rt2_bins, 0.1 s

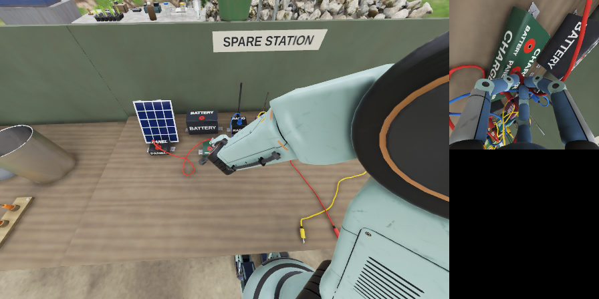R 449 195 73, 71 1 -71, 71 -1 71, 9, tips 0 -18 146, 8 4 144, -9 4 144. Base. Head -3 54. Camera 57 206 582, 58 -3 -81, -5 -100 0

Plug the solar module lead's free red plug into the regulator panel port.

0 128 128 128 128 128 128 255 128 128 128 128 128 128 128 128 128 128 128 128 128 128
